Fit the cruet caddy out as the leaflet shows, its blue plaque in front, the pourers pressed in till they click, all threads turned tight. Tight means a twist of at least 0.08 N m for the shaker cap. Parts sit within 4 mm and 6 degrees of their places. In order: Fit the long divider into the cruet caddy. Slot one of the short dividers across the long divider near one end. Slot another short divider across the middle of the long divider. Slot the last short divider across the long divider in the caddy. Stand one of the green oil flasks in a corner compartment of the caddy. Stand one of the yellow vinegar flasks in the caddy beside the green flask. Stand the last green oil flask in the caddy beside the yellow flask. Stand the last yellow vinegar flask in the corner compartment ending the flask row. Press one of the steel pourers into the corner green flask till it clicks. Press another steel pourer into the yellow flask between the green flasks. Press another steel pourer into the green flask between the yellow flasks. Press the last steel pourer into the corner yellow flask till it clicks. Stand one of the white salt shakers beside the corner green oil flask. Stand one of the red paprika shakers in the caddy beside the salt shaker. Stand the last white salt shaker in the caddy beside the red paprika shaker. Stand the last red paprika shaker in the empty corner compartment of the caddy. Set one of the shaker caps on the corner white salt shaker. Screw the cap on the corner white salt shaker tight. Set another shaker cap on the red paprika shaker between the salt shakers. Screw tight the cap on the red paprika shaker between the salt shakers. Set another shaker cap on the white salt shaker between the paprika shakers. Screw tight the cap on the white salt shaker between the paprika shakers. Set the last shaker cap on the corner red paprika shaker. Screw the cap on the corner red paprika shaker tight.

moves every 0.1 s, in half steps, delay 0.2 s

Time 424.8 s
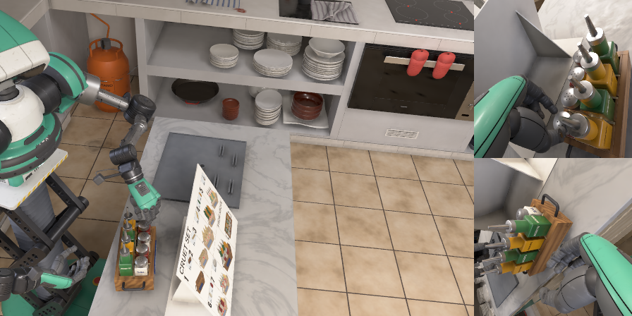C541 R410772446531508595561574474030t515524625i521570625m504569625r488570622l472572609e298725406 L451774484500600500426500567011t515472625i515435626m507457574r490460566l479461560e433743585

L501506504502612500500
L501506502500618502500
L502506500500618502500
L501504502500616502500t499502500i500501500
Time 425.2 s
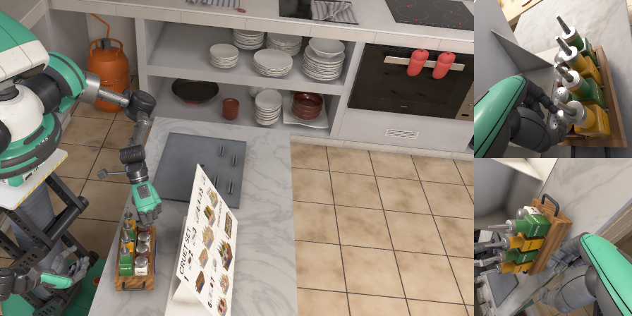C541 R410772446531508595562574474030t515524625i521570625m504569625r488570622l472572609e298725406 L450776484500600501461499592011t516471624i515434626m507457574r490460566l479461560e434739589

L502496500498586501500t499503500i500500499
L502484500i500499499
L502482500500480502500
L500488502500428500500
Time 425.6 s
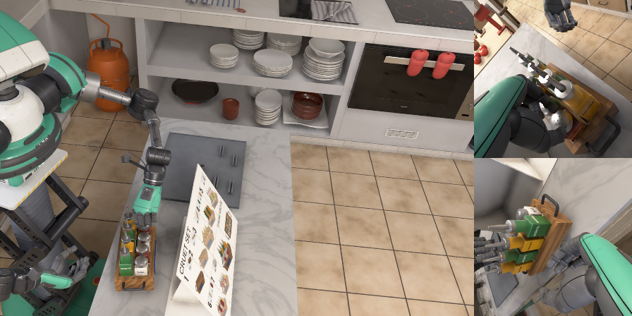C541 R410772446531508595561574474030t515524625i521570625m504569625r488570622l472572609e298725406 L451776484501600501532499595013t515473625i515433626m507457574r490460566l479461560e437735585

L498498501500396500500t500499500e479524534
L496498499498386500500i500500501
L499498498500382498500
L500496498500380498500t500494499i500503500m500500499r500500499l500500499
